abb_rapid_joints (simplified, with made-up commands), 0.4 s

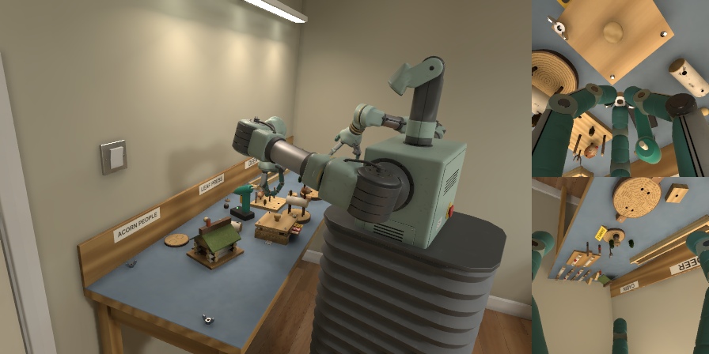R joints 107 82 -90 129 103 -114 63, 448 -469 249, 52 -33 -79, 84 38 40, 140, tips 0 -78 147, 67 39 147, -68 39 147. L joints 100 0 -99 73 134 -102 16, 523 -65 148, 0 1 -100, -7 100 1, 11, tips 0 13 146, 12 -6 146, -12 -7 146. Torso joints 388. Base. Camera -182 876 597, 58 -75 -31, -78 -62 5
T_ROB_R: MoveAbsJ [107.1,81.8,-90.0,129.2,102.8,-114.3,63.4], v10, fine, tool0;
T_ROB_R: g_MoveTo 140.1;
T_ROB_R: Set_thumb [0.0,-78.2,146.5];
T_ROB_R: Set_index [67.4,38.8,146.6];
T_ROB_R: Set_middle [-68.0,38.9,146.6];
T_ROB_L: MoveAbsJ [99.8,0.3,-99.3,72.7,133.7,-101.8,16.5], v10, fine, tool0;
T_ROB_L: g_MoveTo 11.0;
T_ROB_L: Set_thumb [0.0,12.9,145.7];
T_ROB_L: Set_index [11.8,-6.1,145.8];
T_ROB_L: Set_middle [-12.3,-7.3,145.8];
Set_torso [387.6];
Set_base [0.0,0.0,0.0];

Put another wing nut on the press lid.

T_ROB_R: MoveAbsJ [107.2,81.7,-90.0,129.3,102.9,-114.4,63.6], v10, fine, tool0;
T_ROB_R: g_MoveTo 140.5;
T_ROB_R: Set_thumb [0.0,-78.0,146.5];
T_ROB_R: Set_index [66.9,38.9,146.6];
T_ROB_R: Set_middle [-67.6,38.5,147.2];
T_ROB_L: MoveAbsJ [93.8,-3.1,-101.3,68.0,127.3,-97.1,18.4], v150, fine, tool0;
T_ROB_L: g_MoveTo 0.0;
T_ROB_L: Set_thumb [0.0,11.9,145.2];
T_ROB_L: Set_index [9.2,-5.2,144.6];
T_ROB_L: Set_middle [-7.9,-4.9,144.0];
Set_base [0.0,0.2,0.0];
